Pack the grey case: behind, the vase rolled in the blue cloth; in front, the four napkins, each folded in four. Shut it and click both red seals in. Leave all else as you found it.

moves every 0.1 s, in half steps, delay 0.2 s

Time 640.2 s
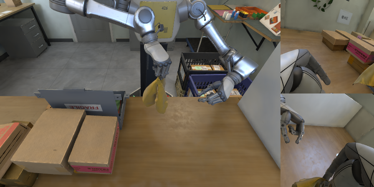C544 R521593375500600500552500414000t517543633i518558634m507549568r489547560e423527421 L570619369422561515521503598010t516468634i516431635m507453580r489456572e647623462

R494488500500522500500t501513495 L488490500504498516500
R494488500500520500500t501513495 L488492502504498516500
R494488500500520500500t501513495 L486492502504500516500
R492488500500522500500t501513495 L486490500504500516500
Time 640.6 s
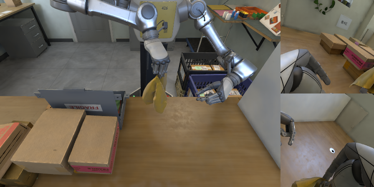C544 R520590374500600500537500407000t517543633i518558634m507549568r489547560e424526421 L568617368415551516519502598010t516468634i516431635m507453580r489456572e644625463

R492488500498522502500t501513495 L486490500504498516500
R494488500498520502500t501513495 L486492502504498516500t500497499i500504499r500500499
R494490500500520500500t501513495e516488498 L488492502504498516500t500500501i500501500r500501500
R494490498500522500500t501513495 L488492502504498514500t500497499i500503499r500500499
